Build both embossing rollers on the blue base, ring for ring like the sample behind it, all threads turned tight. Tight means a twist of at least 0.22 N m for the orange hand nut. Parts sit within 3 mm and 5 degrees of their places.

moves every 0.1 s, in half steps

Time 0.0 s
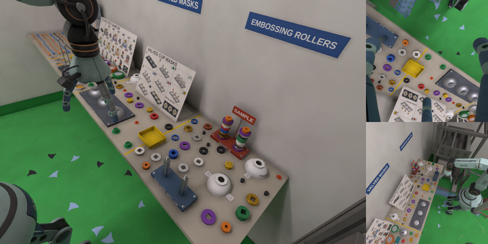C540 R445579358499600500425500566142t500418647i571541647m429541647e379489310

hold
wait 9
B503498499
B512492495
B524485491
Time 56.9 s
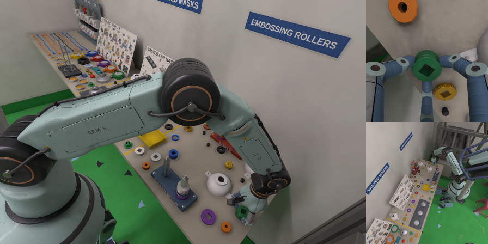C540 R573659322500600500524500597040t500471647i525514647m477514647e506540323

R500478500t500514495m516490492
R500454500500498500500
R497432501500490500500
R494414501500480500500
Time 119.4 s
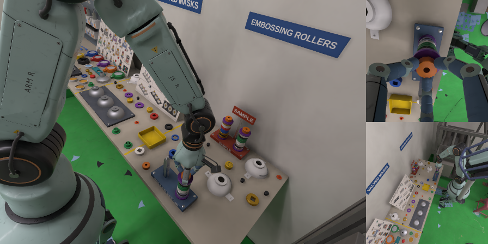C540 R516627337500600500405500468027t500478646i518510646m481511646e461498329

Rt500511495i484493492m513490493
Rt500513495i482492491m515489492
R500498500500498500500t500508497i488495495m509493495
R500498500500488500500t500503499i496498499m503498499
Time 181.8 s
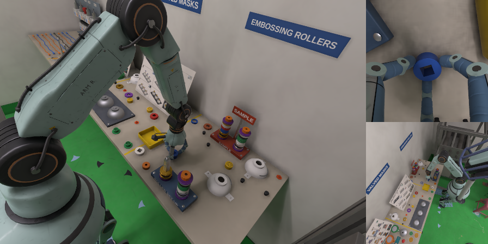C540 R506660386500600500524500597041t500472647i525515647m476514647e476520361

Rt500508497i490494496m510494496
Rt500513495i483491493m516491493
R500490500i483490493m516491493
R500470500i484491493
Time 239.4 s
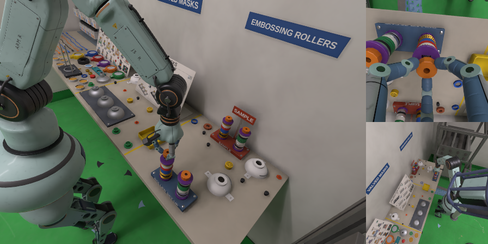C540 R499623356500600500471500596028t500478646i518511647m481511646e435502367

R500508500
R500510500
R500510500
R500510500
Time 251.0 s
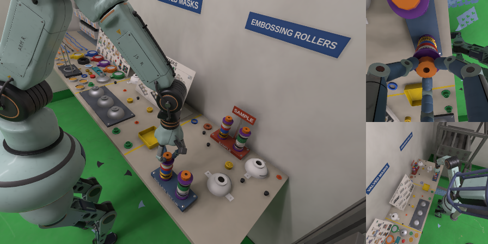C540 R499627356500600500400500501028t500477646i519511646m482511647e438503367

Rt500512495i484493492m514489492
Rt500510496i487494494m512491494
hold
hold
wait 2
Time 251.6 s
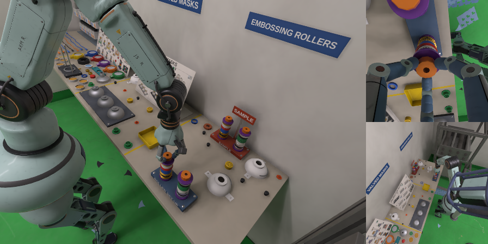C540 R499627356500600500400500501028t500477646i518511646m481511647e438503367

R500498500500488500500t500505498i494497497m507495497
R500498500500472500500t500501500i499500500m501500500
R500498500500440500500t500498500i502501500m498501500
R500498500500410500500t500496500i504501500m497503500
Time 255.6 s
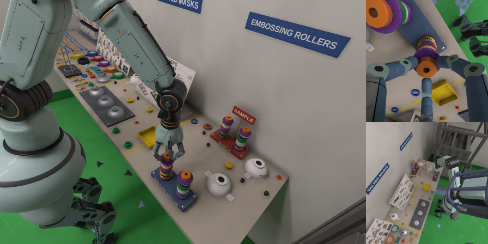C540 R499627355500600500411500546034t500475647i522512647m478513646e438503367

R500500500500558500500t500505500i495498500m504498500
R499500502501580498500t500501500i495498500m501500500
R499500502501596498500t500502499i498499499m501499499
R500500500500604500500t500507497i492496496m507495497
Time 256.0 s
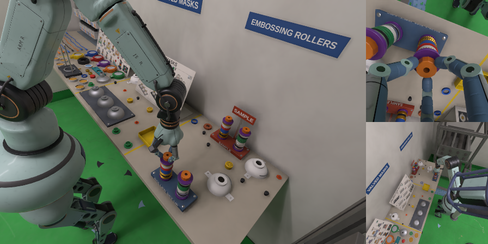C540 R499627356500600500448500585031t500476647i520511647m479513647e437503367

R500500500500604500500t500513495i486493493m514491494
R499500502501606498500t500516493i482491491m517489491
R499500502503606499500i483491491
R500500500503606499500
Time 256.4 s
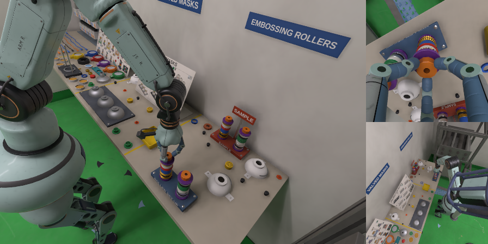C540 R499627356500600500524500597027t500479646i518510646m480512646e438503367

R502500501500606500500
R502498501500606500500t500514494
R502498501501606498500
R502500501501606498500
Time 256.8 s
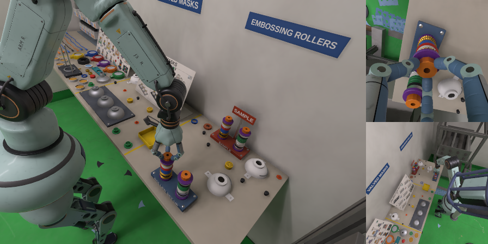C540 R499627356500600499591500542027t500479646i518510646m480512646e438503367

R500500500503606499500
R500498500503606499500
R500500500500606500500
R500500500500606500500
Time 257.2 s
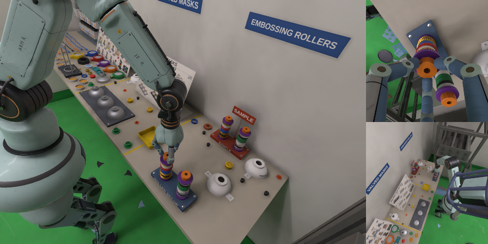C540 R500627356500600499593500463027t500479646i518510646m480512646e438503367

R501498498501604498500
R501500498501606498500
R501500498501606498500
R501498498501606498500m515488492
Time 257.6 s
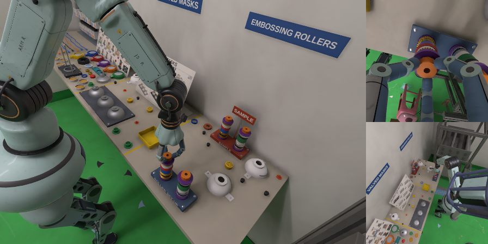C540 R500627356500600500539500408027t500479646i518510646m481512646e438504367

R501498498501608498500
R498500499500606500500
R498500499500604500500
R498500499501606498500
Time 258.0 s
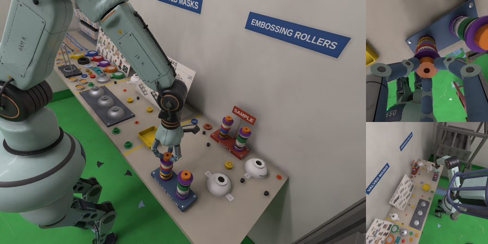C540 R500627356500600500470499404027t500479646i518510646m480511646e438504367

R498500499501608498500
R498498499501606498500
R498498499500606500500
R498500499502606501500
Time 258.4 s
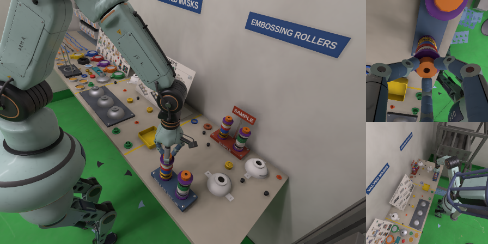C540 R500627355500600500407500464027t500478646i518510646m480511646e438504367

R498500499501598498500
R497498501500562500500
R499498502500524500500
R500500500500504500500
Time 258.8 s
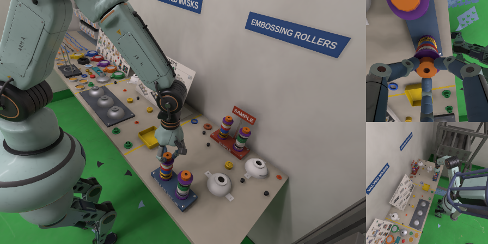C540 R500627355500600500400500502027t500478647i518510646m480511646e438504367

hold
R500498500500498500500t500511495i488493494m512492494
R500498500500488500500t500504498i496498498m504497498
R500500500500472500500t500499500i501500500m499501500
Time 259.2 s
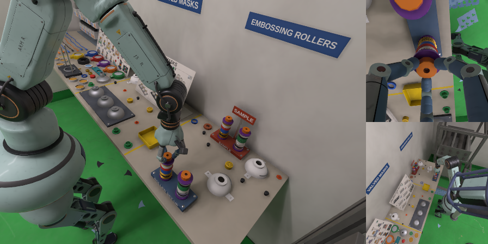C540 R500627355500600500400500498028t500478647i518511646m479511646e438504366

R499500502499440502500t500497500i503501500m498502500
R499500502497410501500t500495500i505502500m496503500
R500500500498396499500t500493500i507503500m495504500
R500500500500392500500i506503500m497502500
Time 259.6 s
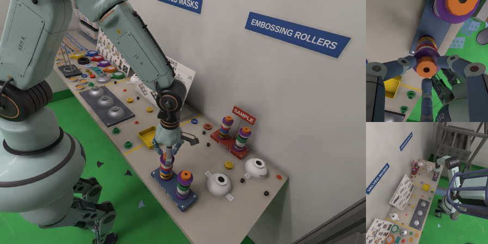C540 R499627356500600500419500442038t500472647i523513646m476514646e438503367

R500500500499392502500t500498500i503502500
R500500500499392502500
R500500500500392500500
R500500500500394500500
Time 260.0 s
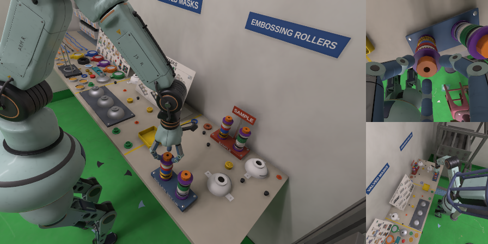C540 R499627356500600500497500400043t500470647i526515646m474515646e438503367

R501500498499392502500
R501500498499394502500
R500500500500392500500
R499500502500392500500
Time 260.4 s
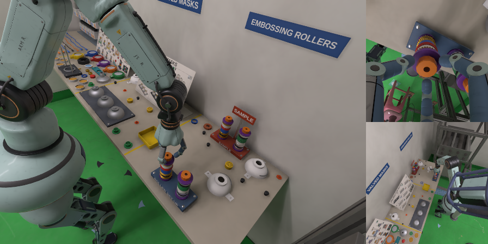C540 R500627355500600500570500429043t500470647i526515646m474515646e438504367

R500500500500394500500
R500500500499394502500
R500500500497392501500
R500500500498392499500
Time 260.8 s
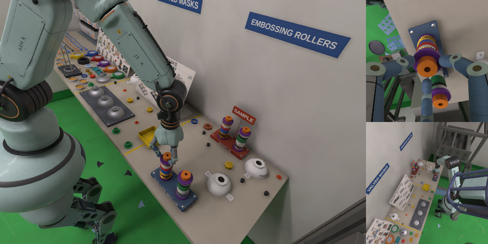C540 R500627355500600500600500502043t500470647i526515646m474515646e438504367

R500500500500394500500
R500500500499394502500
R500500500499392502500
R500500500499392502500
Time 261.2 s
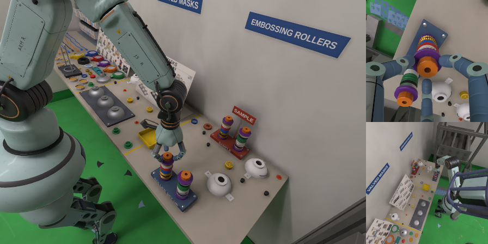C540 R499627356500600500575500567043t500470647i526515646m474515646e438504367

R500500500500392500500
R500500500500392500500
R500500500498392499500
R500500500498394499500
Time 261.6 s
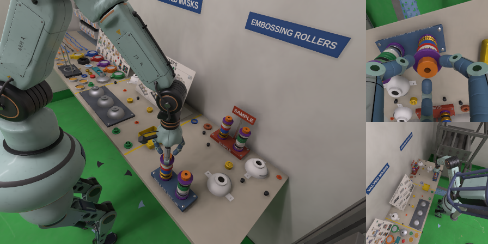C540 R500627355500600500502500600043t500470647i526515646m474515646e438504367

R500500500497394501500
R500500500499392502500
R500500500499394502500
R500500500500400500500
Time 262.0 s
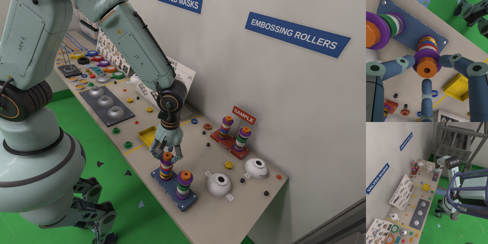C540 R500627355500600500429500571043t500470647i526515646m474515646e438504367

R500500500500426500500
R499500502500454500500
R499500502500478500500
hold
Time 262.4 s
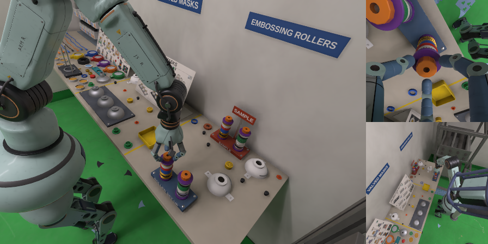C540 R499627356500600500407500538043t500470647i526515646m474515646e438504367

hold
hold
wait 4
R500500500500506500500t500505500i496498501m503498501
R500500500500514500500
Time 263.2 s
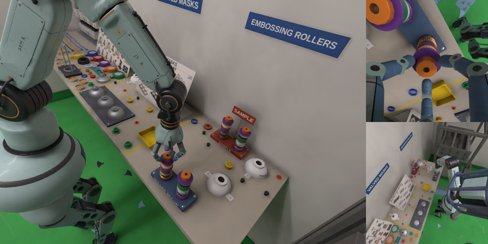C540 R499627356500600500408500540042t500471647i525514647m475514646e438504367

R500500500500534500500t500505500i496498500m504498500
R500502500500558500500t500505500i494497500m505497500
R500502500500582500500t500505500i494497500m505497500
R500500500500598500500t500500499i495497500m505498500
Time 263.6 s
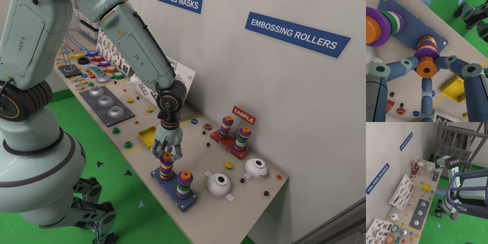C540 R499627356500600500432500573031t500477647i520512647m479512647e438504367

R500500500501604498500t500503498i496498498m503498498
R502500501501604498500t500509496i490495494m510494495
R503500499500606500500t500515495i483492491m515489492
R503500499500608500500t500516494i481491490m517488490
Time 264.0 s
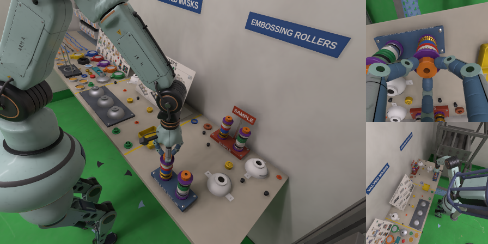C540 R499627356500600500505500600028t500478646i519510647m481512646e438504367

R502498501501606498500t500514494
R502498501501604498500m516487491
R503498499503606499500
R501498498503606499500
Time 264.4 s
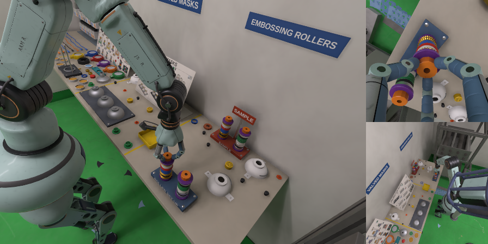C540 R500628356500600500575500567027t500478646i519510646m481512646e438504367

R501498498501606498500
R501498498501606498500
R501498498501608498500
R501498498500604500500
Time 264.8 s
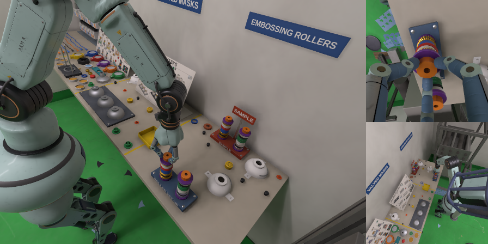C540 R500628356500600500600500502027t500478646i519510647m481512646e438504367

R501498498500604500500i481492490
R499500497501606498500
R499498497501606498500
R499498497501606498500
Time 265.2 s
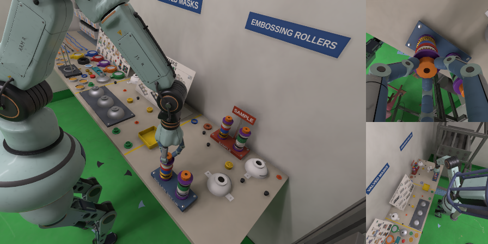C540 R500628356500600500564500423027t500478646i519510646m481511646e438504367

R499500497501608498500i481492490m515487490
R499498497501606498500
R498498499500606500500
R498498499500606500500
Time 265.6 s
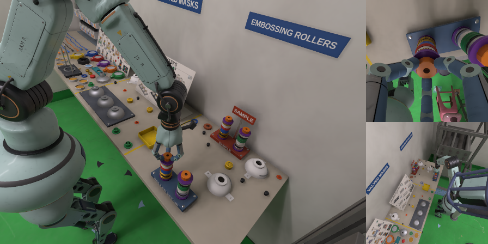C540 R500628356500600500500500400027t500478646i518510646m481511646e438504367

R497498498501606498500
R498498499501606498500
R497498501500606500500
R497498501500604500500
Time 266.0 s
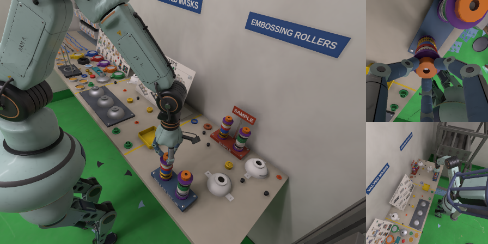C540 R500628355500600500421500438027t500478646i518511646m480511646e438504367

R497498501500606500500
R499498502500598500500
R499498502500562500500
R499498502500522500500
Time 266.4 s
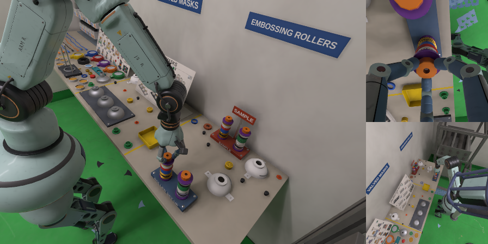C540 R500628355500600500400500497027t500478646i518511646m480511646e438504367

hold
hold
R499498502500488500500t500511496i486494494m513491494
R499498502500472500500t500504499i495498498m504497498
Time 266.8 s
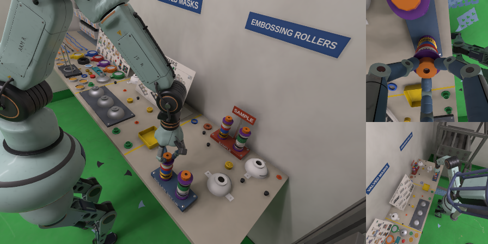C540 R499628355500600500400500498027t500478646i518511646m480510646e438504367

R499498502500440500500t500499500i501500500m499501500
R499498502499408502500t500497500i503501500m498502500
R499500502499392502500t500495500i504502500m496503500
R500500500500392500500t500494499i507503499m495504500
